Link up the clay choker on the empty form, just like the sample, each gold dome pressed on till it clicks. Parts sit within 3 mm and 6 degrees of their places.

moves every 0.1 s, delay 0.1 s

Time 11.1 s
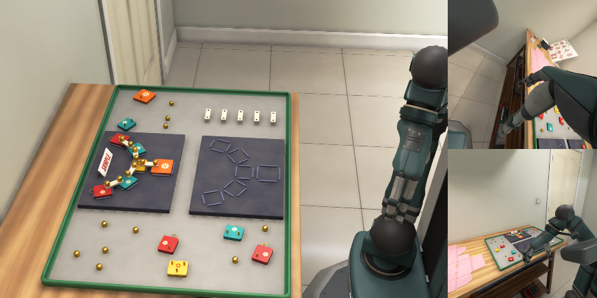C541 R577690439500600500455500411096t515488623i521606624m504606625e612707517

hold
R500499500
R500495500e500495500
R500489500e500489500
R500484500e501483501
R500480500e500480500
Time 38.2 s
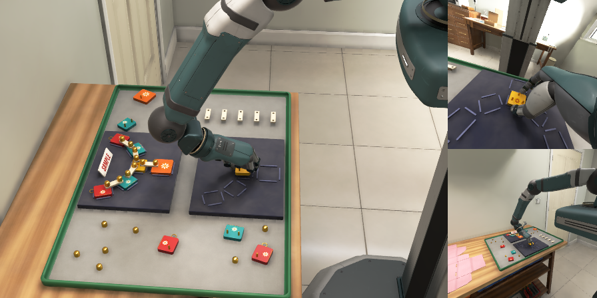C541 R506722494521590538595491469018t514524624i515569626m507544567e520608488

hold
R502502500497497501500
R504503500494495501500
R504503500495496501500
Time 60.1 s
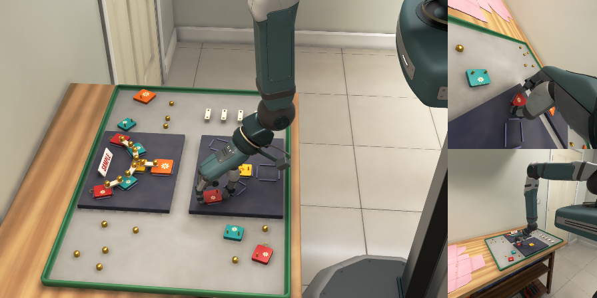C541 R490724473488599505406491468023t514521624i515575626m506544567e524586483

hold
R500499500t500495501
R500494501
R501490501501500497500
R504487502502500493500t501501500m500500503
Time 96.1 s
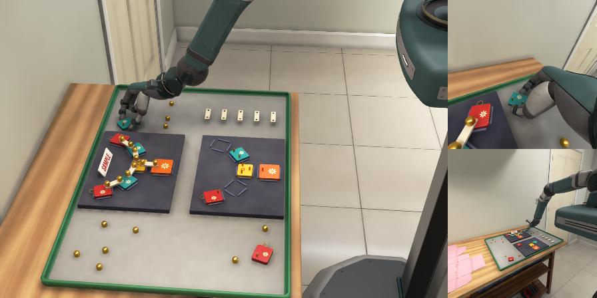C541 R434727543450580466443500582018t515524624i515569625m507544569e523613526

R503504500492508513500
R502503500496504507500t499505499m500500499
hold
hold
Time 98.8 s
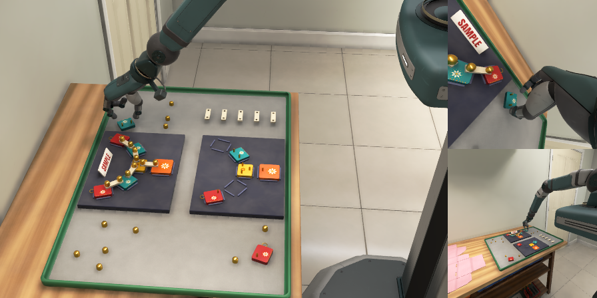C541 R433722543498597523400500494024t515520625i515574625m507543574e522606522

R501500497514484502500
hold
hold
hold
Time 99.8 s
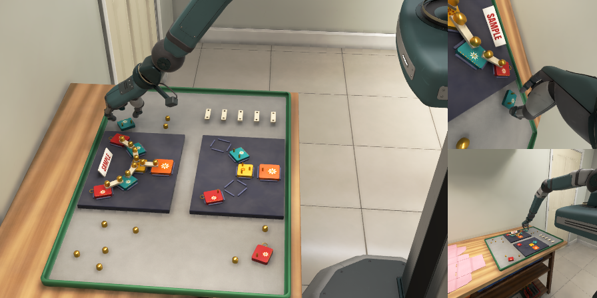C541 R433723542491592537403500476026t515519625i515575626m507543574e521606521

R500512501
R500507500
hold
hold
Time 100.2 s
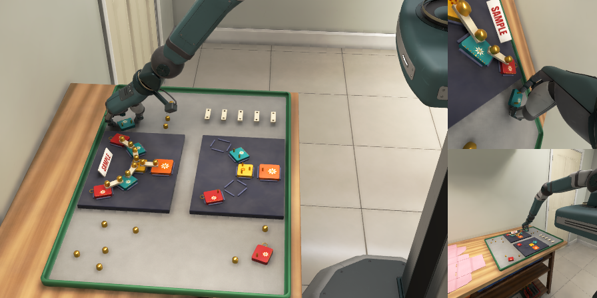C541 R433727543492593536403500476028t515517625i515576625m507543574e521611521

Rt500506500i500495500
hold
hold
Rt500506500i500495500
Rt501503500i501498500
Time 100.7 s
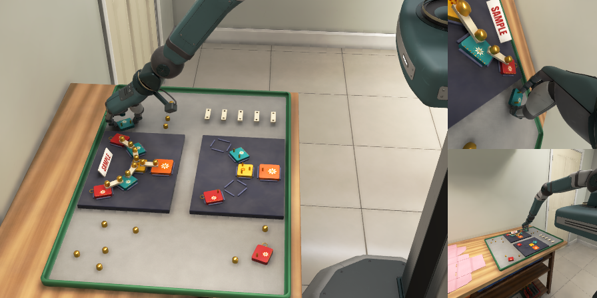C541 R433727543492593536403500476023t514521625i515573625m507543574e521611521

Rt501506499i501495499m500500498
R501500500499501500500m500500497
R500491500495505498500t501507499i501493499m500500497
R500480500491510496500t501505499m500500497
R504470497485517493500i500495499m500500497
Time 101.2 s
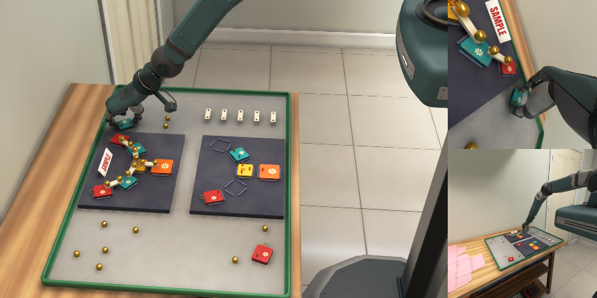C541 R433727542493594534402501479021t515522625i515573625m507543571e521610521

R511469492480524490500
R517473487478528488500
R521480483479530487500
R525487480480531486500
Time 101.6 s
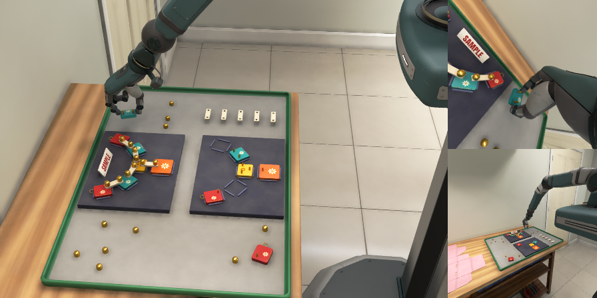C541 R437715539512599509401511508021t515522625i515572625m507543569e522598521

R527491479482531485500
R529495478485532485500i501494499m500500499
R530498477487532484500t500506499i501493499
R531500476489533484500
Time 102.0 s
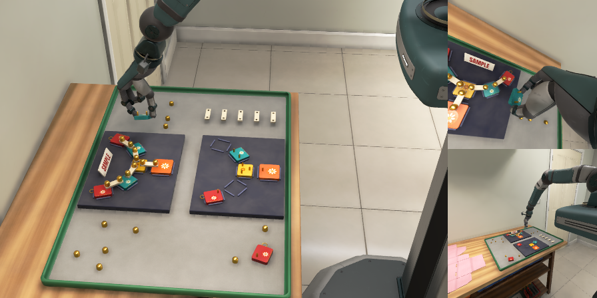C541 R449711529527593475417536543021t515522624i515572625m507543568e522591519

R531501475491533483500m500501499
R531501475494534482500
R532502474496534482500
R533502473499533481500
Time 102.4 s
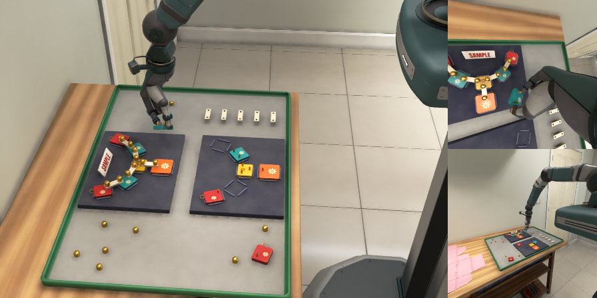C541 R462711518529581450455558568021t515522625i515572625m507544567e523587516

R534501472502533481500
R534500472505532480500
R534499471508531480500
R535500469511530479500
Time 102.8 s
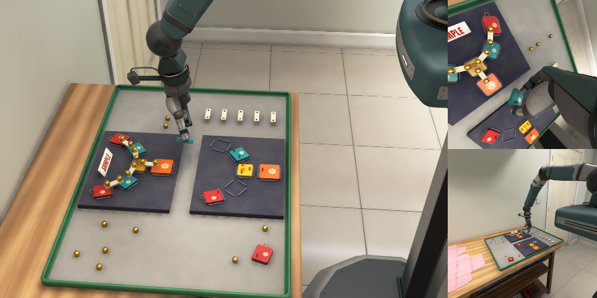C541 R475711506523575438507562578021t515522625i515572625m507544567e522585510

R535500468514529479500
R535502467518527480500
R534505467521525480500
R531512469524522481500
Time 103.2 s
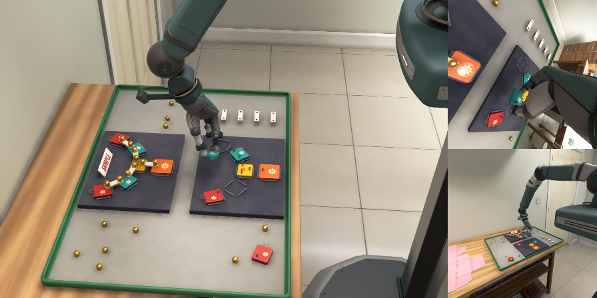C541 R489711493520581445554538575021t515522625i515572625m507544567e522586500

R526519473525520483500
R517524482522516487500
R508524491517512491500
R502516498509506495500t499505499i501495500
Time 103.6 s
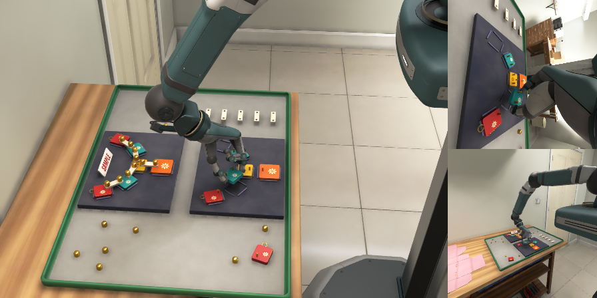C541 R500718483527590467579499562021t515522625i515572625m507544567e520600489

R500507501
Rm500500501
hold
hold
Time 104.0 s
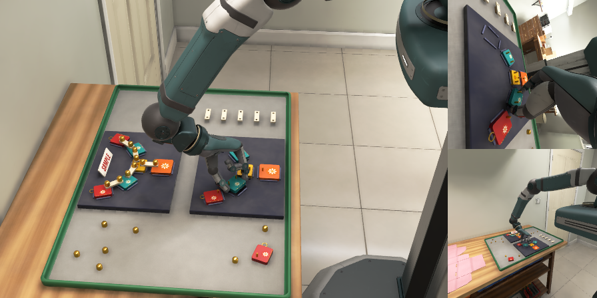C541 R501722483530592473582490557021t514522624i515572626m507544567e520607487

hold
hold
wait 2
R502500499
R504501498501500501500
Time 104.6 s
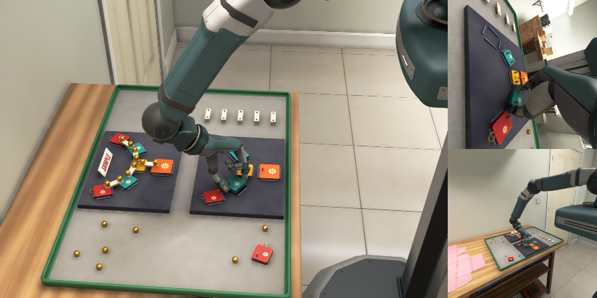C541 R501722483529592473582491557021t514522624i515572626m507544568e520607487

R503502498
R501503499
R500503500
R499502500
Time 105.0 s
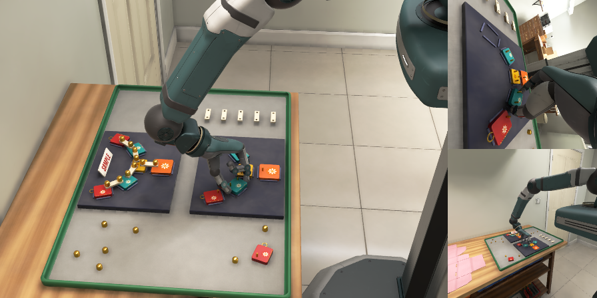C541 R502723482529592473582491557021t514522624i515572626m507544568e521607487

R497500500t501504499
R496500500
R496501500
hold
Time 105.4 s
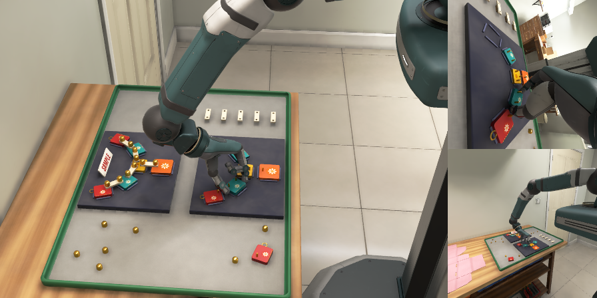C541 R501723482529592473582491557021t514522624i515573626m507544568e521608487

hold
hold
Rt501502500i500497499
Rt500499500i500499500
Rt500498500i500502500
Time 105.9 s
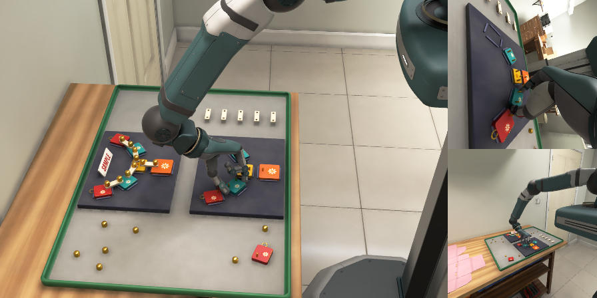C541 R501724482529592473582491557022t514523624i515574626m507544568e521609487

Rt500496500i500503500
Rt500497500
hold
R500498500
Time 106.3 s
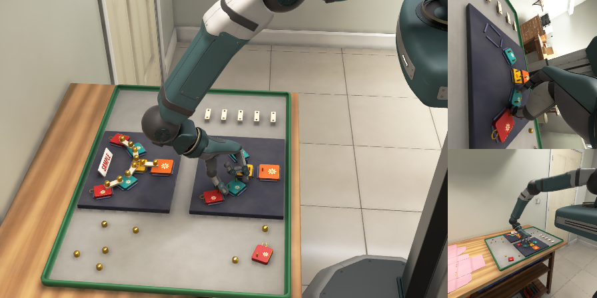C541 R501724482529592473582491557025t514521624i515577626m507544568e521609487

R500493500
R499489499499500503500
R498486498498499508500t501499500i500499500m500499503
R498488497498499509500m500499505
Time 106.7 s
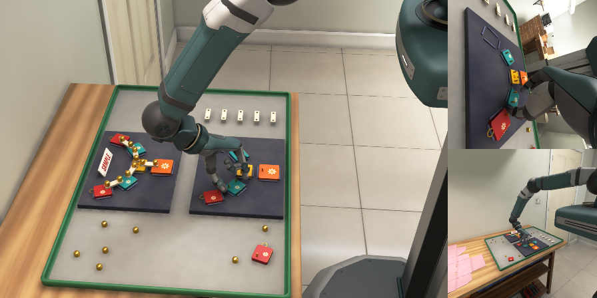C541 R500721482526593473582494557027t514519624i515577626m507544568e521605487

hold
Ri500499500m500500503
R500500500500500500500m500500502
hold
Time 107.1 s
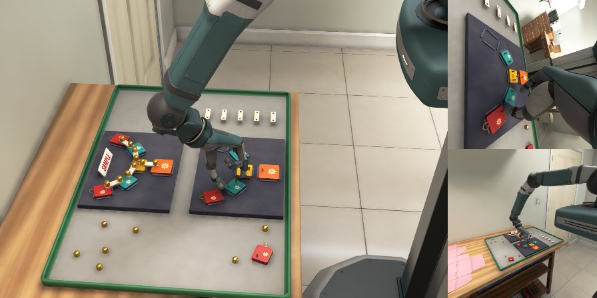C541 R499718481520594472582500558026t515519624i515576626m507543573e521598486

hold
R499488500
R499477500
R500480500
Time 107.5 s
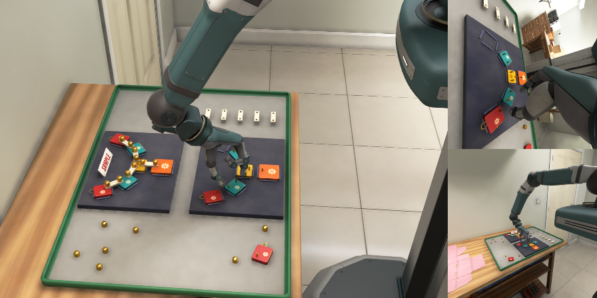C541 R499715481520594472582500558026t515519624i515576626m507543574e521596486

R501492501
hold
hold
B499500500
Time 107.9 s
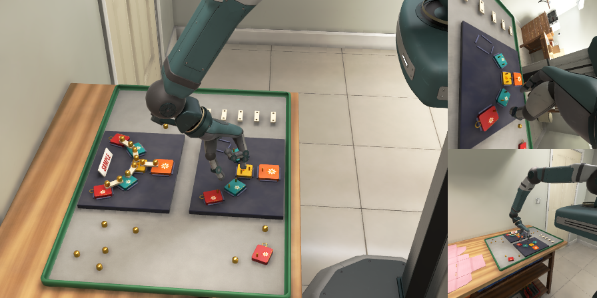C541 R499712481520594472582500558026t515519624i515576626m507543574e522592487

B491500500
B480500500
B472500500
B477500500
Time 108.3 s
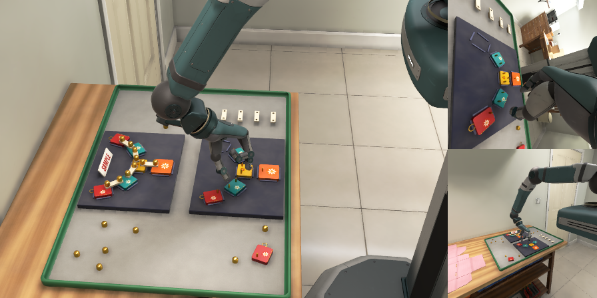C541 R504712481520594472582500558026t515519624i515576626m507543574e525592486

hold
hold
hold
hold
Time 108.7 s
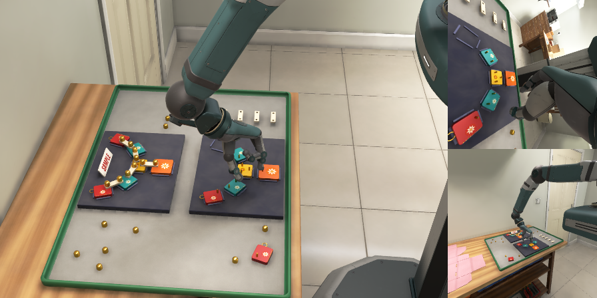C541 R508712480520594472582500558026t515519624i515576626m507543574e531592486

hold
hold
hold
hold
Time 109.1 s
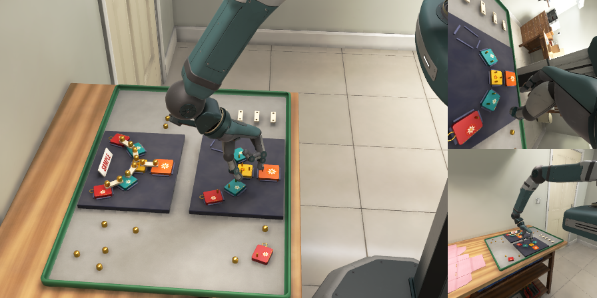C541 R509712480520594472582500558026t515519624i515576626m507543574e531592486

hold
R502499495490489505500t501499501
R502499490481477509500
R502498486477470512500
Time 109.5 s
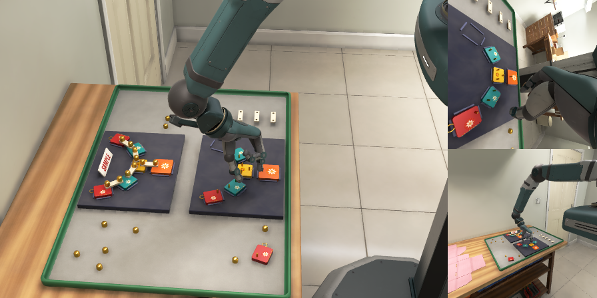C541 R509712479519592465575509565026t515518624i515576626m507543574e531590486

R502500485478467513500
R502501484479466513500
R501501484481465513500
R501500483483464513500
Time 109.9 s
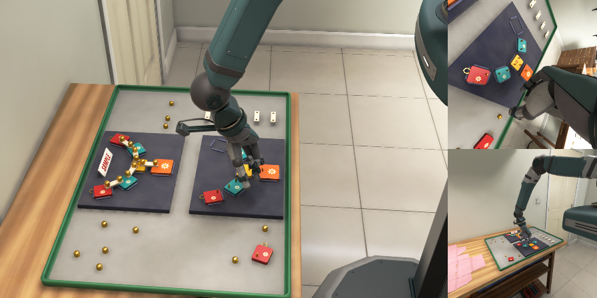C541 R510711472525582448535542584027t515518625i515576626m507543574e534580484

R501500483485463513500
R501500483487462513500
R500500482489462514500
R501500482490462514500
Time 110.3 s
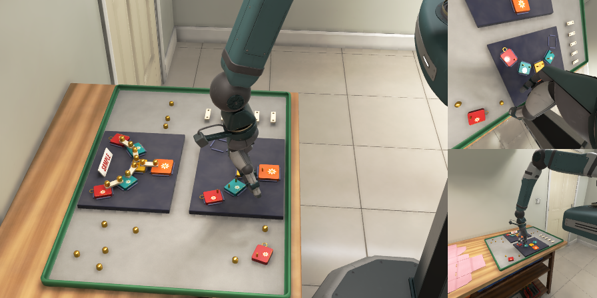C541 R511711464538577448481561577027t515518625i515576626m507543574e537574481

R501500482492462514500
R502500482494461515500
R502500481495461515500
R503500481497461515500
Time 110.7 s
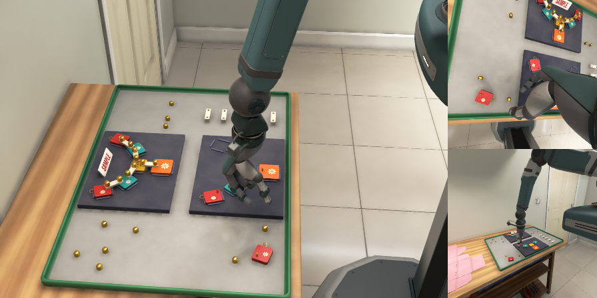C541 R512712456547582467429557541027t515518625i515576626m507543574e540570476

R503501480499462516500
R504502480500462516500
R505502480501462517500
R506503481502462518500
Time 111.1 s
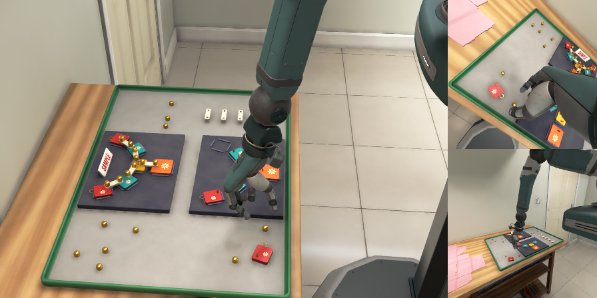C541 R512712450541590487409541501027t515518625i515576626m507543574e542570472

R507503481503463518500
R507505481505463519500
R507507482506464520500
R508510484506465521500
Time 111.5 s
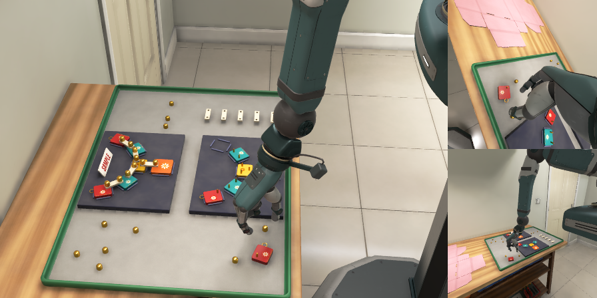C541 R514714444516598509413519454027t515518625i515576626m507543574e545571465

R508512486507466522500
R508515490508467523500
R506516493509471522500
R504512496506482515500
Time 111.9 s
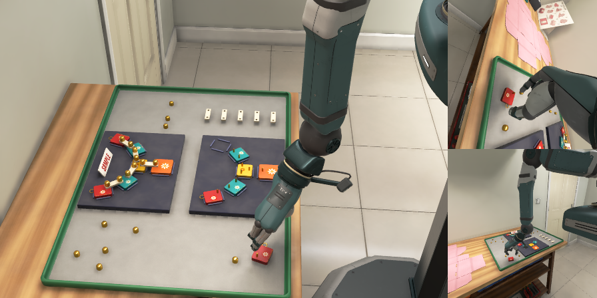C541 R515720439478596519441502419027t515518625i515576626m507543574e545578459

hold
hold
hold
hold
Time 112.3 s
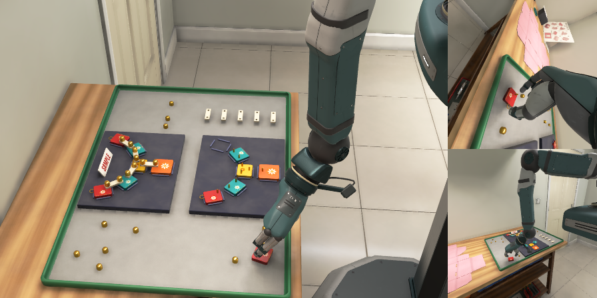C541 R515722439468593519450500414027t515518625i515576626m507543574e545583456

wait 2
R501506495500499500500
R501512491
R501515492499499500500
R501514497
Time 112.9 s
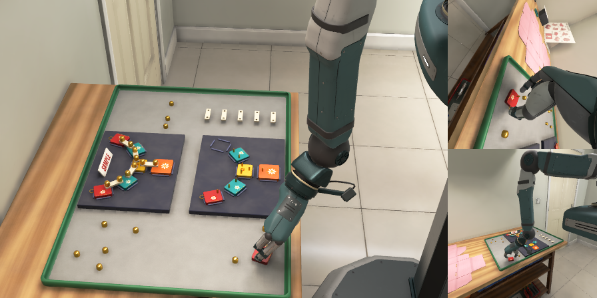C541 R516724437468593519451500413027t515518625i515576626m507543574e545585455

R500509500
hold
Rt500499500
R500502499
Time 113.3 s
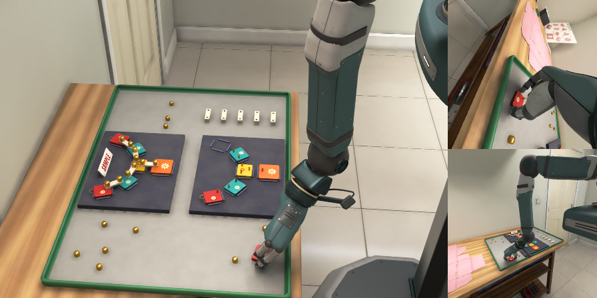C541 R516727436467593518451500413026t515519625i515576626m507543574e545589454

Rt500505500i500494500
hold
R500502500500500500500i500493500
Rt500506500i500493500
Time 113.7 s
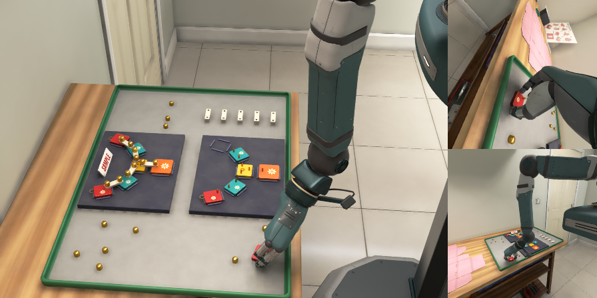C541 R516727436468593518451500413024t515519625i515572626m507543574e545589454

Rt500507499i500492499
Rt501504499i501495499
R500502500499501499500t501506499i501494499m500500498
R498501501496508494500m500500497
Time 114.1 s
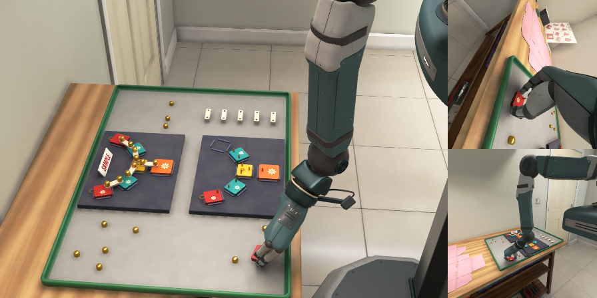C541 R516727436468593518451500413022t514520625i515570626m507543574e545589454

R497501501492516489500t502507499i501494499m500500497
R496501502490522486500m500500497
R496501503488524486500
R497501503487525487500
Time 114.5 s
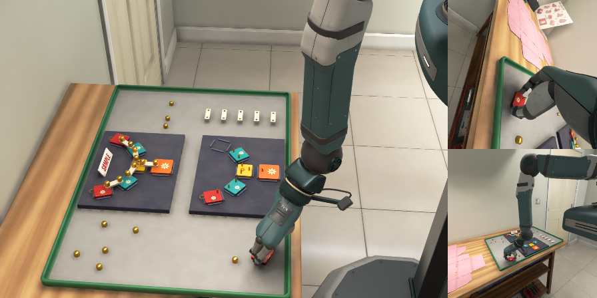C541 R515727436485598513432499426021t514521625i515570626m507543570e544587455

R497501504486526488500
R498502504485526490500
R498502505484526491500
R499502505484525493500
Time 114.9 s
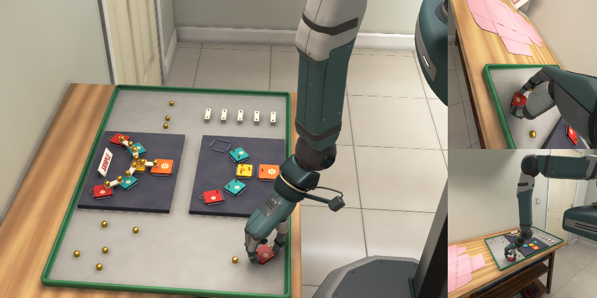C541 R515727436502600495411499455021t514521625i515570626m507543569e543587458

R499502505483524494500
R500502505482523496500
R501503504482522497500t504506500m500500499
R501503504482520498500
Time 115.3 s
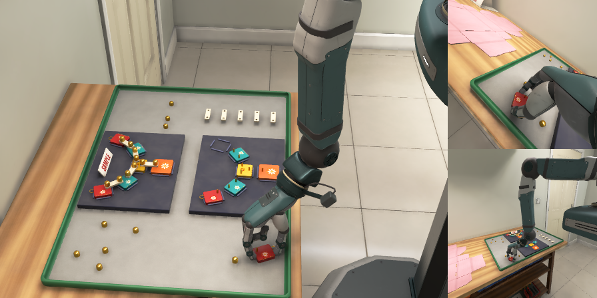C541 R515727437504595470401499486021t513521624i515570626m507543569e541589460

R501504504483518499500
R501503503488511500500
hold
hold
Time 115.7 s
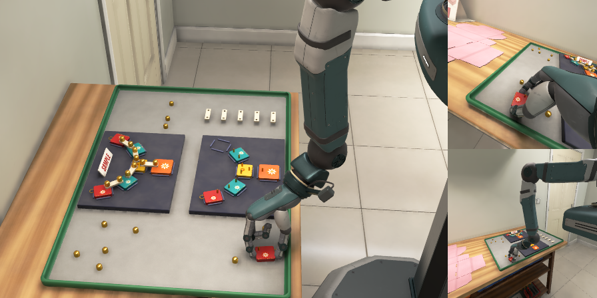C541 R515727437497588452400500506021t515521625i515570626m507543568e540594460

R499492500504496500500t502507498i501491498
R498481501510491500500t502509498i501489498m500501498
R495472504518484499500i501491498m500500497
R495470511523479498500t500506499i501494499m500501498
